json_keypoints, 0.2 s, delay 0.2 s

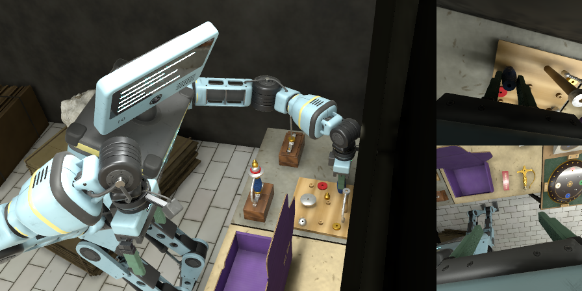R 288 -422 489, 0 0 -100, 0 -100 0, 110. L 640 193 60, -1 0 -100, -10 -99 0, 29. Base. Camera 634 -895 1187, -26 71 -65, 96 23 -13
{"right": {"points": [288.3, -421.6, 609.1, 288.4, -356.6, 489.1, 288.5, -486.6, 489.0]}, "left": {"points": [641.1, 192.4, 179.9, 637.7, 168.1, 59.8, 642.9, 217.2, 59.9]}, "base": [0.0, 0.0, 0.000]}

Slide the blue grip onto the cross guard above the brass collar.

{"right": {"points": [288.4, -421.8, 609.2, 288.5, -356.7, 489.2, 288.6, -486.7, 489.1]}, "left": {"points": [640.1, 193.7, 198.3, 637.1, 174.2, 78.3, 641.4, 213.7, 78.3]}, "base": [0.0, 0.1, 0.000]}
